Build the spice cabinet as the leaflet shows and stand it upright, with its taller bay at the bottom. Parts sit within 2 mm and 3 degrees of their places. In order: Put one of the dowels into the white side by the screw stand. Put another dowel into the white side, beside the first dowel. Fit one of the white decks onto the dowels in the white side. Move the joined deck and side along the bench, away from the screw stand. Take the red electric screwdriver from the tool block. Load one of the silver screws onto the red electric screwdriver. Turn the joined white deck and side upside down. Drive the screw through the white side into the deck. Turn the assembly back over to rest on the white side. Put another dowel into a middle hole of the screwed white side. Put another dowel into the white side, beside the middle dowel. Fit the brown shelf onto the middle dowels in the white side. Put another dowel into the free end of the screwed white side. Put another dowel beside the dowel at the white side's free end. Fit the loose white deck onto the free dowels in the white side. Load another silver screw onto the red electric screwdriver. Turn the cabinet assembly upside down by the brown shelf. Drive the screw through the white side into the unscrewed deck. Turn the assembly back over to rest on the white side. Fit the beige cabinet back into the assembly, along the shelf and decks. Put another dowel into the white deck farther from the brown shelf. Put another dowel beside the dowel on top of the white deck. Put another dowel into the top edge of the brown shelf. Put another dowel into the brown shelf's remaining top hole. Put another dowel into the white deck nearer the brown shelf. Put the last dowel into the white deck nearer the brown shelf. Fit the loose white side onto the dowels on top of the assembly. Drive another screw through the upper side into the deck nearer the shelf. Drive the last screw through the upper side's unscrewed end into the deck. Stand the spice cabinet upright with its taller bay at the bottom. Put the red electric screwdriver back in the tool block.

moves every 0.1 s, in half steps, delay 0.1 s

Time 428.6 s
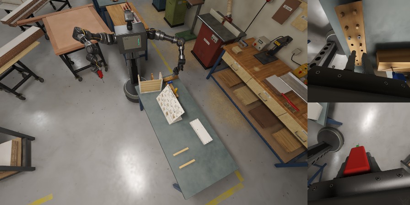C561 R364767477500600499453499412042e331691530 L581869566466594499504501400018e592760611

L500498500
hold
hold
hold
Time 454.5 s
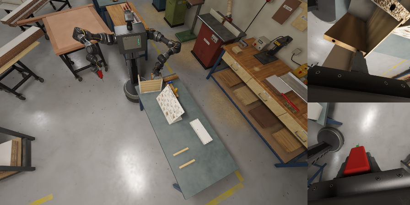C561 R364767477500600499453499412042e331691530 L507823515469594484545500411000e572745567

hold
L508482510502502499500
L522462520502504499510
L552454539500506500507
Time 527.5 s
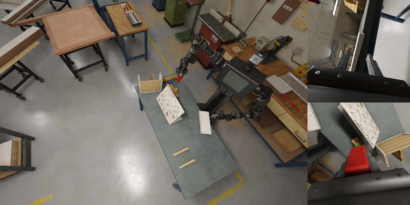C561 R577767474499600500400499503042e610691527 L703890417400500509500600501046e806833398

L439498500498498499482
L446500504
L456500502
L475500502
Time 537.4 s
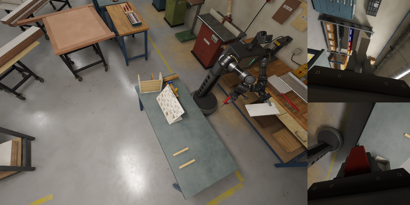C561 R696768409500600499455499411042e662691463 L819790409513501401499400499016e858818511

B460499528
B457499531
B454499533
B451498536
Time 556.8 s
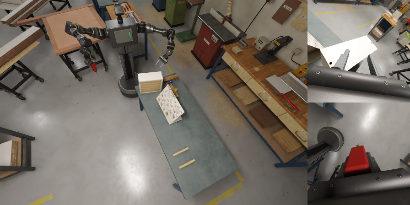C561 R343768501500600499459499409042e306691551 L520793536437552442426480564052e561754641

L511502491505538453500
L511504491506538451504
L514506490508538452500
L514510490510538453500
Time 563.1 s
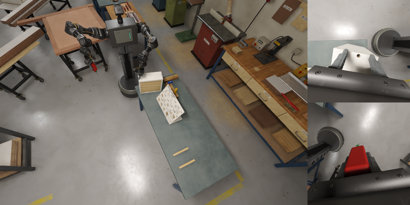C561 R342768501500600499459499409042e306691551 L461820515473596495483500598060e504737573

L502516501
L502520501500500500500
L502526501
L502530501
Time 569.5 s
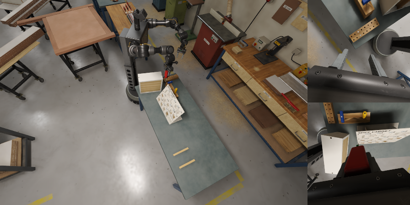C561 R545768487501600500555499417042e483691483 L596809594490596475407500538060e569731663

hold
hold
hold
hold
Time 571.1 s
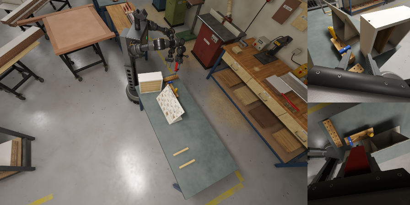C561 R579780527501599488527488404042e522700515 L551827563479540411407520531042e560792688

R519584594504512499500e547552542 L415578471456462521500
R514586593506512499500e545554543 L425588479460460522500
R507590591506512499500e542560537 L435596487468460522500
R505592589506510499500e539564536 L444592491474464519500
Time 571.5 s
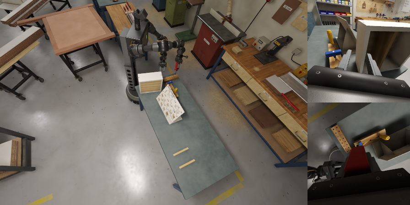C561 R583798546501600492519492402042e532711523 L536842558499512401401511502042e534822688

R500596586508510500500e538570538 L458578496481470515500
R497598583508510500500e534572537 L470556497486478512500
R495598581508510500500e530574538 L485530499493488506500
R494596579506510501500
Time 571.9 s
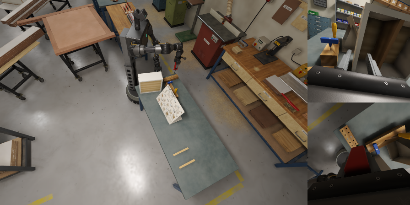C561 R583817563500600496512496401042e539726531 L528856557517500401401500483042e516833684

R495584565506508501500 L500502502500498500500
R497570548504506499500
R497556523
R498544507
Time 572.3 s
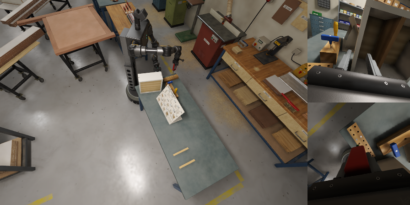C561 R582835575500600500507500400042e542738537 L528856557518500402402500482042e516833684

R498524499
hold
hold
hold
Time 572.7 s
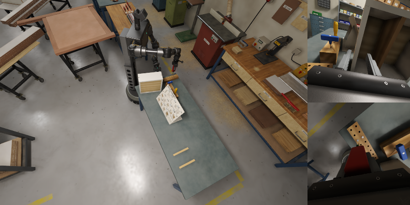C561 R582839575500600500507500400042e542740538 L528856557518500402402500482042e516833684

hold
R500498500
R501498498
hold
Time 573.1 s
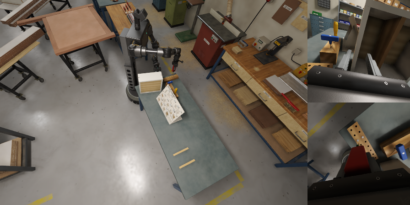C561 R582839575500600500507500400042e542740538 L528856557518500402402500482042e516833684

hold
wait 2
R502498501
R509498504
R512500505
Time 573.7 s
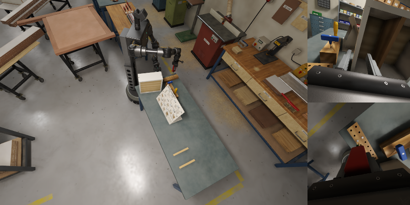C561 R584839575500600500507500400042e542741538 L528856557518500402402500482042e516833684

R512498505
R509500504
R507502502
R502506501
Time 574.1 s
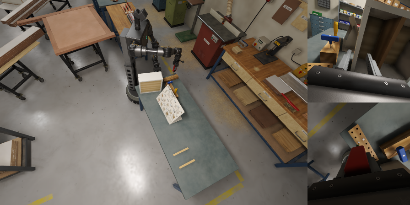C561 R585839576500600500507500400042e543741541 L528856557518500402402500482042e516833684

R500504500
R500498500 B500500500
R498498500
hold
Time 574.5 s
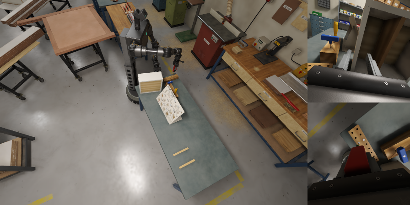C561 R586840576500600500507500400042e543742541 L528856557518500402402500482042e516833684

hold
hold
hold
hold
hold
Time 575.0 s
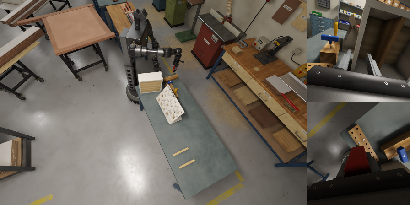C561 R585840576500600500507500400042e543742541 L528856557518500402402500482042e516833684

R500500500
R500502500
hold
hold
hold
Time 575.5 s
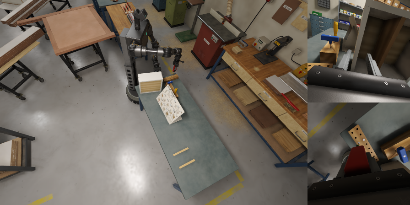C561 R585840576500600500507500400042e543742541 L528856557518500402402500482042e516833684

R500504500
hold
hold
hold
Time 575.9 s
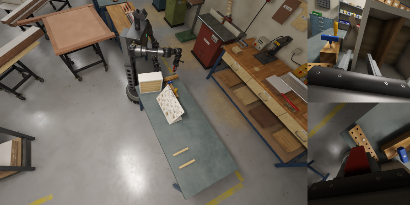C561 R585840576500600500507500400042e543742541 L528856557518500402402500482042e516833684

hold
hold
hold
R500498502
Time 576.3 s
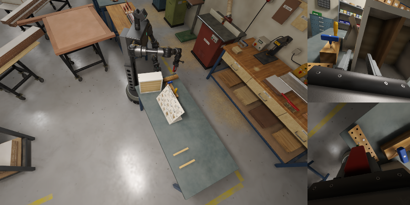C561 R586841576500600500507500400042e543742541 L528856557518500402402500482042e516833684

R502498501
R502500501
R500500500
hold
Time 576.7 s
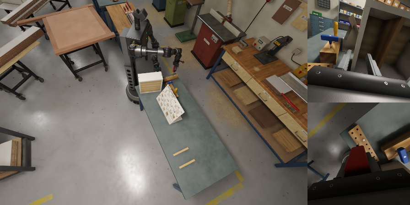C561 R586841576500600499507499400042e543742542 L528856557518500402402500482042e516833684

hold
hold
R500494500
R500486500
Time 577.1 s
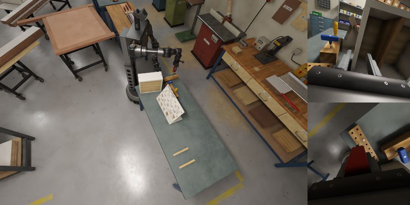C561 R586840576500600500507500400042e543742541 L528856557518500402402500482042e516833684

R500476500
R500472500
R500470500
R500468500
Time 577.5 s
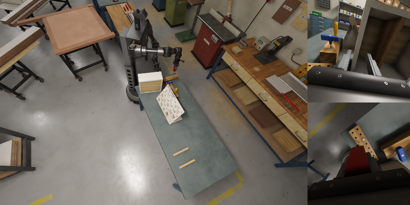C561 R586836576500600500507500400042e542739541 L528856557518500402402500482042e516833684

R500466500
R498466500
R498464500
R500460500
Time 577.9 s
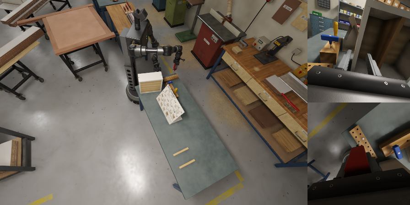C561 R586829576500600500507500400042e542735540 L528856557518500402402500482042e516833684

R500456500
R500456500
R498470500
R500486500
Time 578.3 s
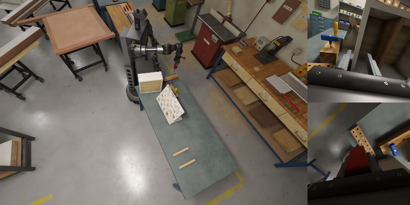C561 R586822576500600500507500400042e541730539 L528856557518500402402500482042e516833684

hold
hold
hold
hold
L503500479
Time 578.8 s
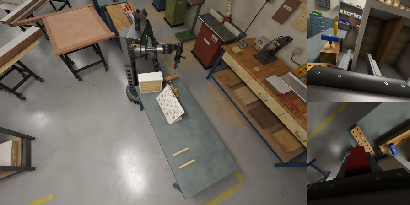C561 R586822576500600500507500400042e541730539 L528856557518500402402500482042e516833684

L510500454500500500497
L514498437
L513500435
L511500434500500500495
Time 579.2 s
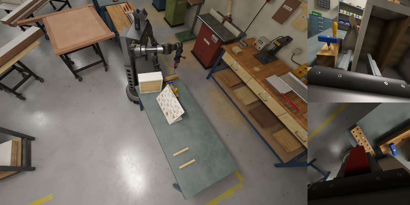C561 R586822576500600500507500400042e541730539 L531856547518500402402500482039e516833674

L511500434500500500491
L511498442
L510498454
L504500474
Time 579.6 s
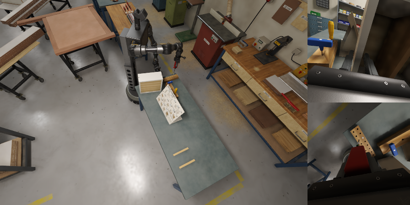C561 R586822576500600500507500400042e541730539 L533856536518499402402500482030e516832662

hold
hold
hold
hold
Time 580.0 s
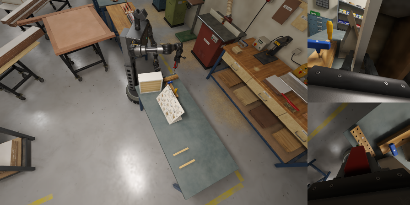C561 R586822576500600500507500400042e541730539 L533856534518500402402500482030e516832660

L500500498500500500494
L501500496
L502500491
L502500489502498500500
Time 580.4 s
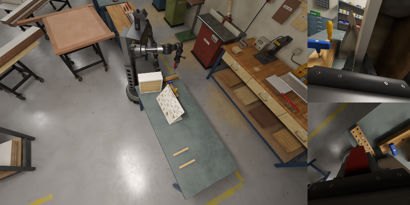C561 R586822576500600500507500400042e541730539 L533856533518500402402500482024e516832660

L501500487
L501498487
hold
L500500498
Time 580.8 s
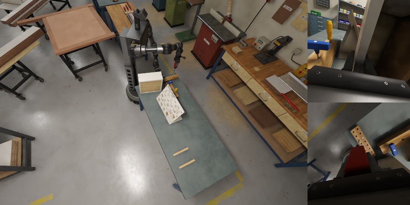C561 R586822576500600500507500400042e541730539 L533856531519500402402500481024e515831657

L499502502500500500476
L499500502
hold
hold
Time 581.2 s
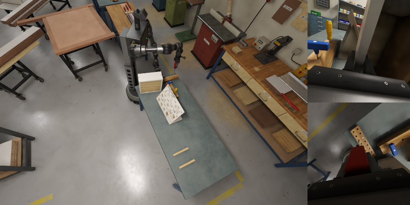C561 R586822576500600500507500400042e541730539 L534857531518500402402500482016e516831657

hold
hold
R479476482500488500500
R461454464498476499500
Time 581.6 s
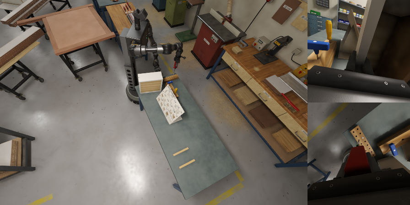C561 R584820574500600499511499401042e541729538 L534857531518500402402500482016e516831657

R447434449498466499500
R440430447496464499500
R439428445496462499500
R440430447496462501500
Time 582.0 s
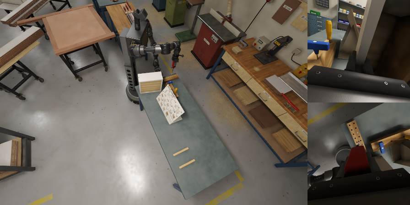C561 R574809564502600497532497405042e534716524 L534857531518500402402500482016e516831658

R439430445496462501500e449434440
R437430445499464502500e445436443
R437428445499464502500e438438441
R437428445499464502500e437444441
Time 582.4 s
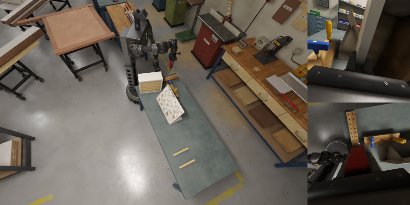C561 R561794552502600496557496418042e523704512 L534857531518500402402500482016e516831657

R437430445500462502500e431448443
R437430445500462502500
R438430447501462504500
R440428447501462504500
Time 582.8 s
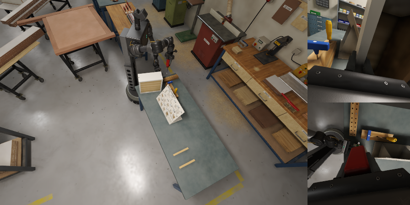C561 R550782543502600497574496433042e509695501 L534857531518500402402500482016e516831657

R440430447503462503500
R440430447503462503500e407454463
R441434450505464503500e407456471
R447446457502468501500e420468474
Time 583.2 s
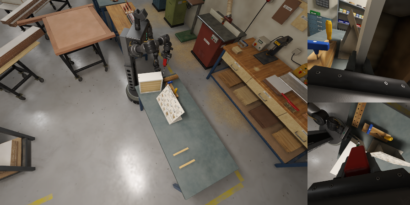C561 R539769532500600499589499454042e492687492 L534857531518500402402500482016e516831658

R464480472502478501500e455494476
R482512486
R497520497500496502500
hold
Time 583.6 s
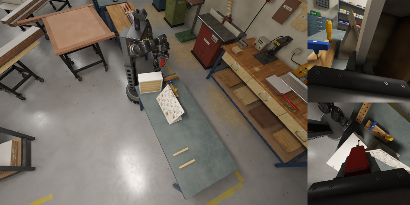C561 R534769528500600500593500464042e486687489 L533857531518500402402500482016e516831658

hold
hold
hold
hold
